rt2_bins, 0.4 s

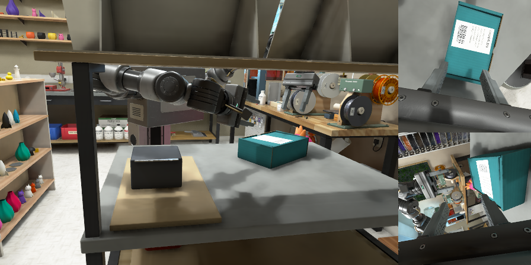R 646 -146 172, 5 96 -27, -1 -27 -96, 60. L 664 78 175, 1 -42 -91, -100 5 -4, 60. Base. Camera 1087 -806 289, -69 69 -23, 70 71 3

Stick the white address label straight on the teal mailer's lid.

0 128 128 128 128 128 128 117 128 128 128 128 128 128 116 128 128 128
